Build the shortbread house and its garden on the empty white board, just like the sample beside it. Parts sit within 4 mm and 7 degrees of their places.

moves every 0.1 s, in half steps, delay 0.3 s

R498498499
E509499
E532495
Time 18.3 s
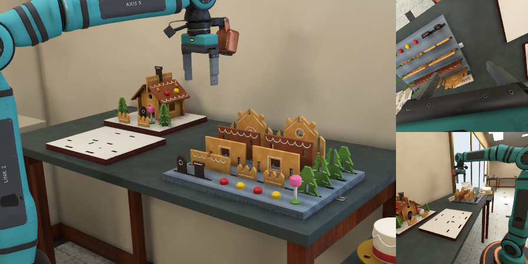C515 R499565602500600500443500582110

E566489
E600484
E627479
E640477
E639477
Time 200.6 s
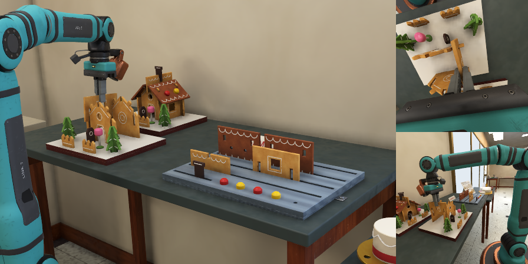C515 R416589667494600494424500565007

hold
hold
hold
hold
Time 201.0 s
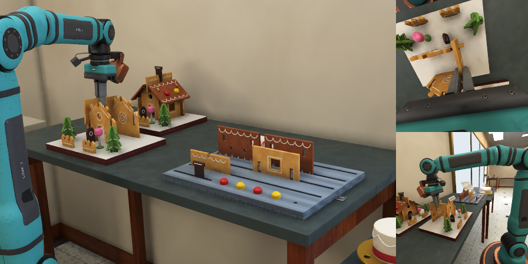C515 R416592667494600494424500565007

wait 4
R499502496
R499506496
R500510497
R500510497
R502510499
R500508497
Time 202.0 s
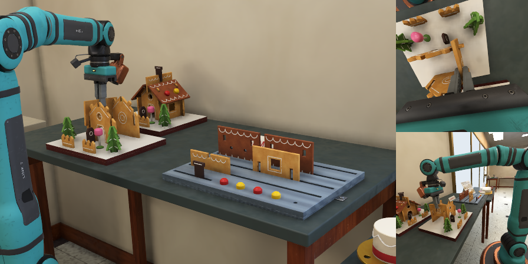C515 R416593667495600494424500565007

R500508497
R500508497
hold
hold
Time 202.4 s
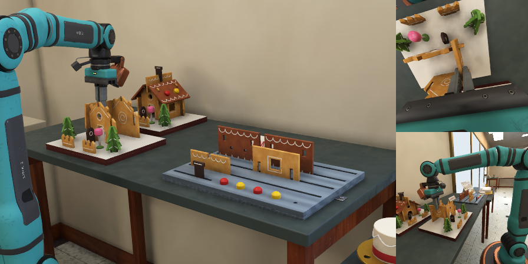C515 R416595667494600494424500565007

hold
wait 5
R497500497503500497500
R496504495505498496500
R495506494506498495500
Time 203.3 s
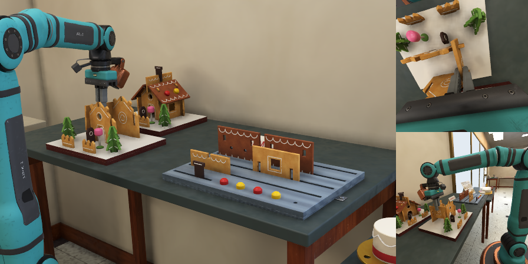C515 R416596667494600494424500565007

R496510493508500493500
R498512494508500493500
R498514494506500495500
R499518496505500496500
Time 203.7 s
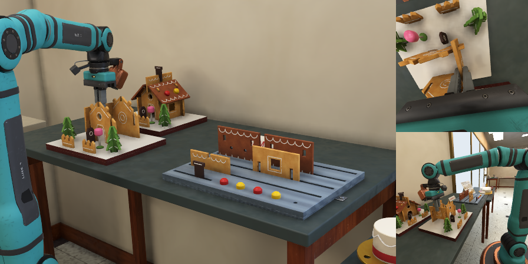C515 R416597667497600497424500565007

R499524496
R500522497
R499518498
R499508498
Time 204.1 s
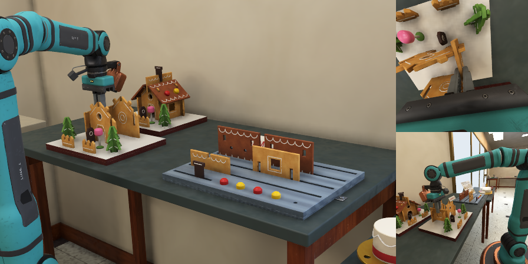C515 R416601666500600501424500565007

hold
hold
hold
hold
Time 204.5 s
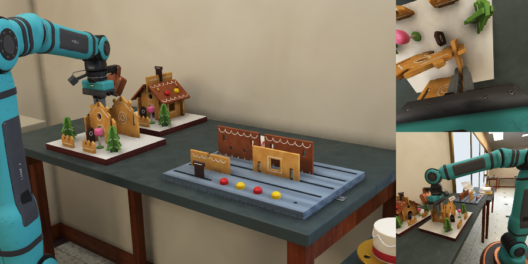C515 R415604666500600501424500565007

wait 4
R500500497500500500515
hold
hold
hold
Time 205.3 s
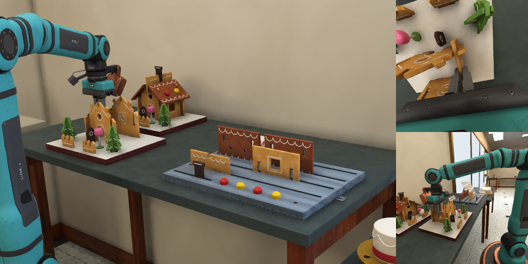C515 R415604666500600501424500565007

hold
hold
hold
hold
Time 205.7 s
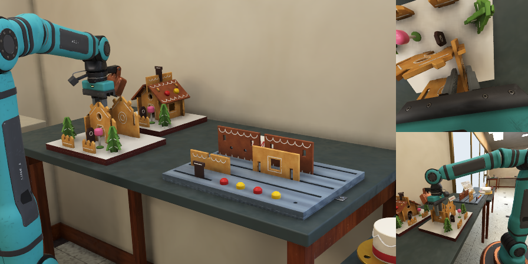C515 R416604666500600500424500565022

R499482498
R497466497
R500454494
R505452490
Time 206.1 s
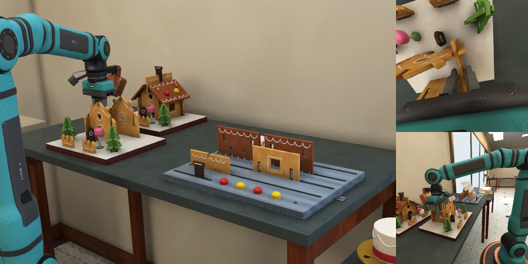C515 R416604666500600500424500565022

R518456482
R535460467500502500500
R557466449500508500500
R573468435500516500504
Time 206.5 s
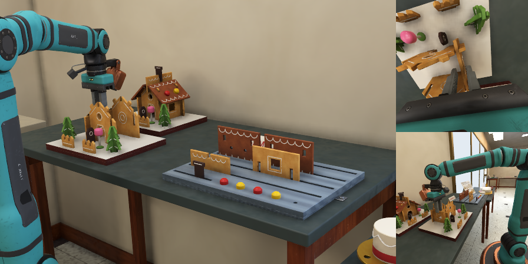C515 R416598666500600500424500565022

R584474423500522500500
R592478417500526500500
R594482413499530499500
R598484413499534499500
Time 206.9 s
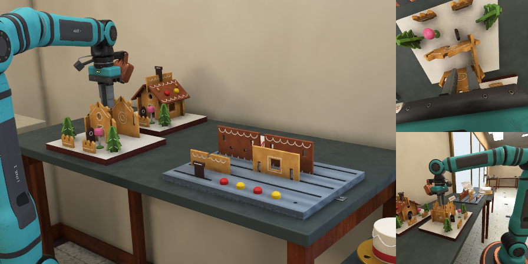C515 R425591658500600501427500568025

R595486413498536499500
R597490412498540499500
R597492413498542499500
R598492415498542499500
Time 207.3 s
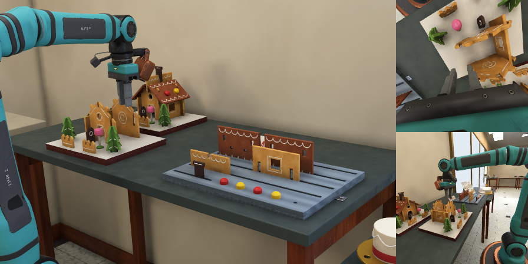C515 R442588643500600501441499581026

R596494415499542497500
R596496415499544497500
R594496417499544497500
R592496418498544500500
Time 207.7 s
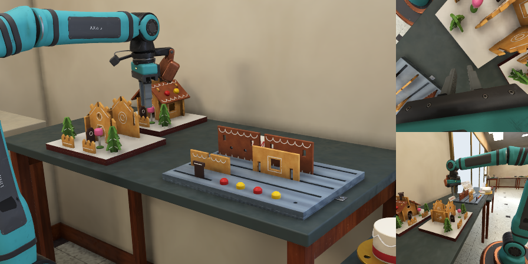C515 R460586628499600501463499593026

R593498419498544500500
R593500417498544500500
R595500417498544498500
R595502416498544498500
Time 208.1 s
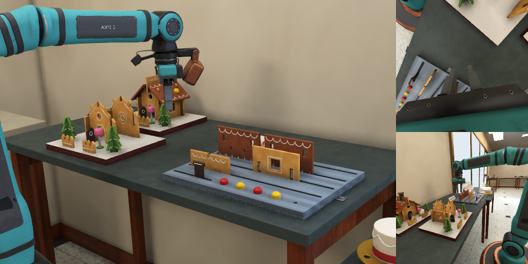C515 R477586613500600501490499599026

R595502415498544498500
R596504415500544498500
R598506413500542498500
R598506415497540499500
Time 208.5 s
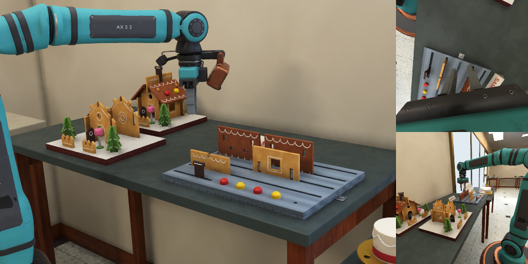C515 R494586598499600500518500598026

R599508414497536499500
R597510416497534499500
R597514415499532498500
R595516415499528498500
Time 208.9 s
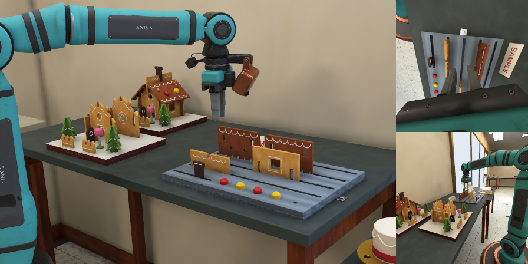C515 R512587582500600501543500590026

R590520420500522500500
R584524428500516500500
R568528441499510498500
R552530456
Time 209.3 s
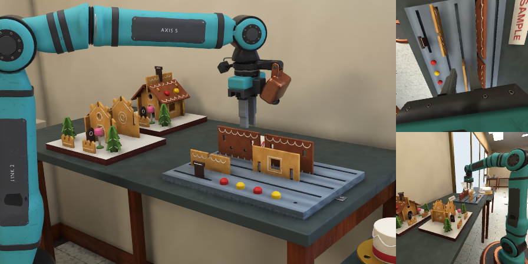C515 R530589567500600500561500579026

R529528472
R513526488
R502518496
hold
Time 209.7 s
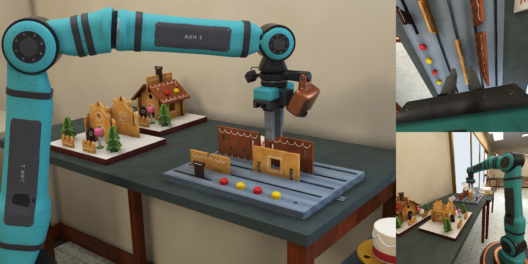C515 R543594555500600501567500575026

hold
hold
hold
hold
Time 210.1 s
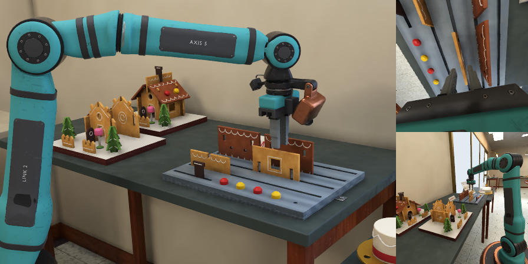C515 R545598553500600500567500575026

hold
R496496504
hold
hold
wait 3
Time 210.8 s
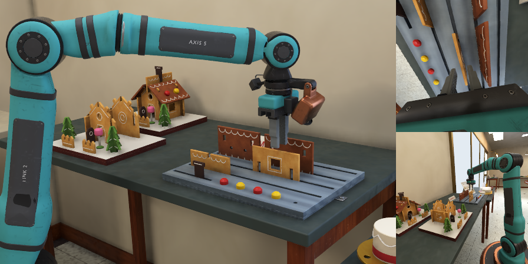C515 R545598554500600500567500575026

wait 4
R497498500500500500474
hold
hold
hold
R497496503500500500526
hold
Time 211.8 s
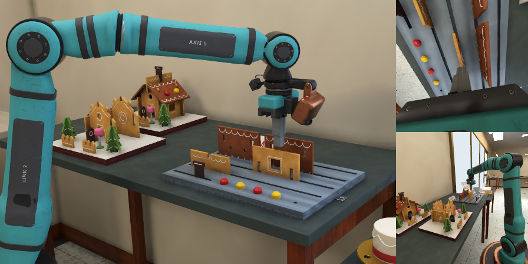C515 R545598554500600500567500575000

hold
R497498500
hold
hold
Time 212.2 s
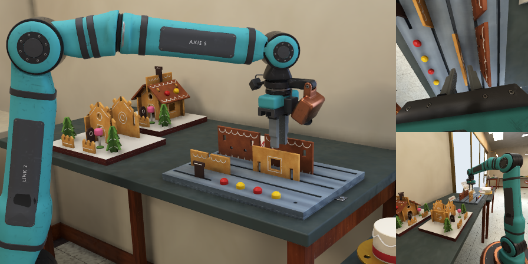C515 R545598554500600500567500575026

hold
R497508500
R497520500
R497532500
R497536500
R497532500
R497524500
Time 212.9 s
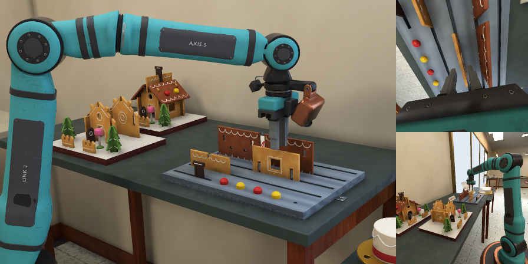C515 R545600554500600500567500575026

R499512501
hold
hold
R497496500500500500482
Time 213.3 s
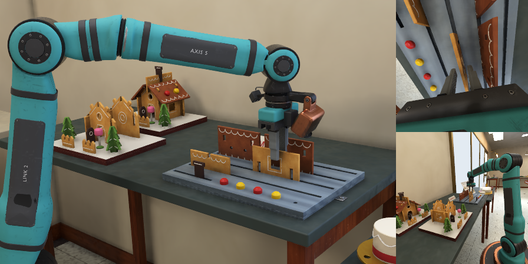C515 R545607554500600500567500575026

hold
hold
hold
hold
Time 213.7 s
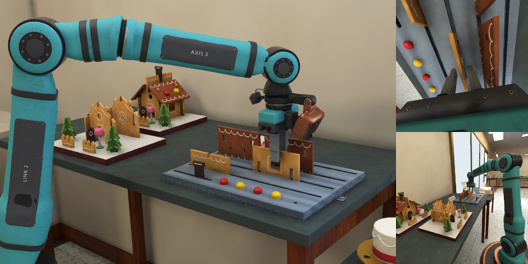C515 R545607554500600500567500575016

hold
R497484500
R496470501
R493454504
R490446509
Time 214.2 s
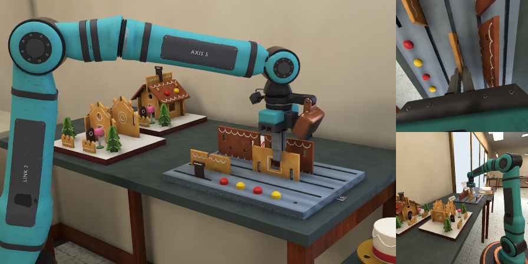C515 R545607554500600500567500575007

R475438523500496500500
R458432537500488500500
R436430557500480500500
R420434570500472500500
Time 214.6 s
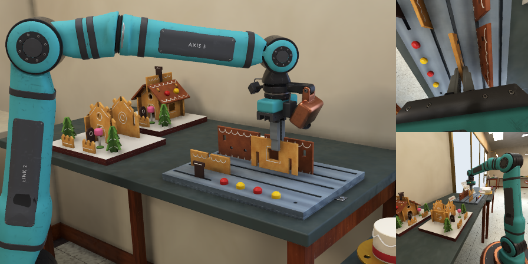C515 R544599555500600500567500575007

R411440578500466500500
R406448582500462500500
R406456583500458500500
R406460583501456502500
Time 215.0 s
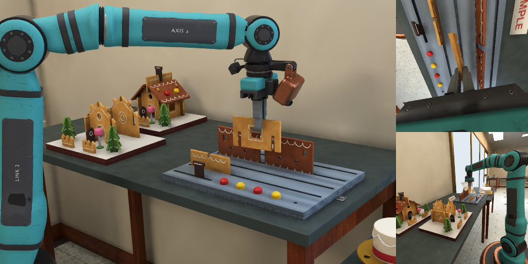C515 R533588565500600500556500583007

R409466580501454502500
R414470577501456502500
R414474576502456499500
R416476574502456500500
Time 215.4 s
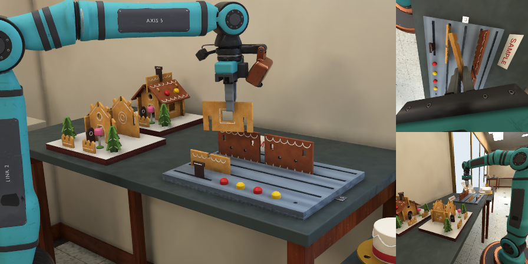C515 R516580580500600499532501595007

R416478573502454502500
R417480575500454502500
R418482574500454502500
R417484574502456500500
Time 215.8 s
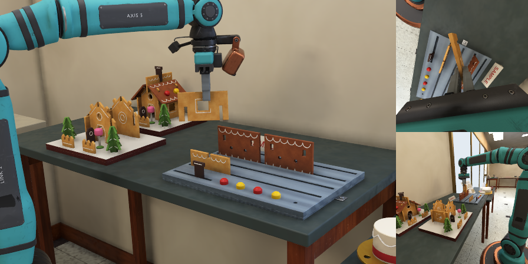C515 R499575596500600499500501600007

R415484575502456500500
R412484575502456500500
R411488578501454502500
R408490581501454503500
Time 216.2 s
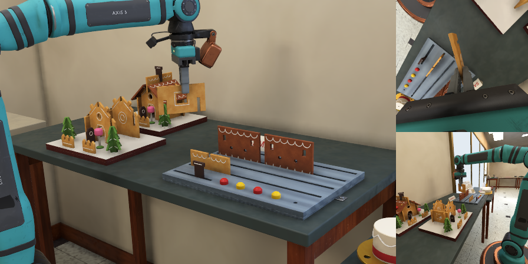C515 R486572608500600499476501597007

R406492585502456501500
R402492588502458501500
R400496588502460501500
R402500589502464501500
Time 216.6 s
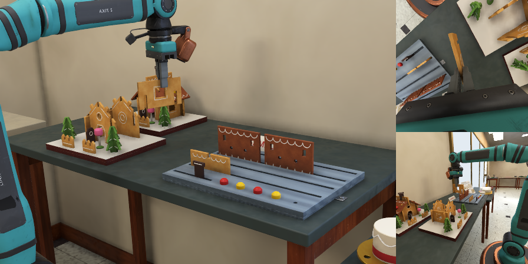C515 R469570622500600499449501586007

R405506585502470501500
R411512579501478501500
R427520565501488501500
R445526549
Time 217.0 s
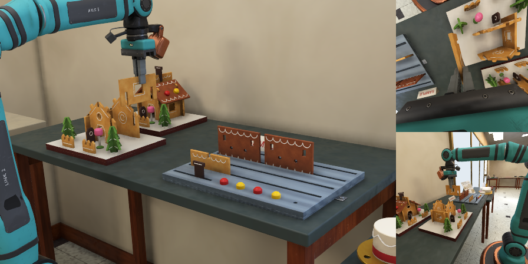C515 R452570638500600499429501571007

R467528529
R483528514
R494518502
hold
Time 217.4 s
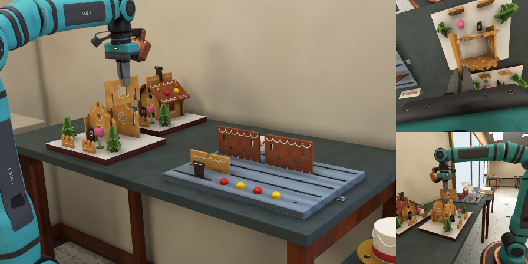C515 R439574650500600499424501565007

hold
hold
hold
hold
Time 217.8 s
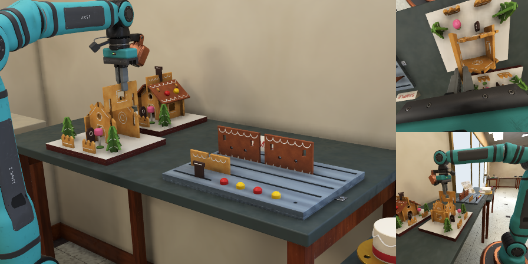C515 R438577651500600500424500565007

R500498497
R502498496
hold
hold
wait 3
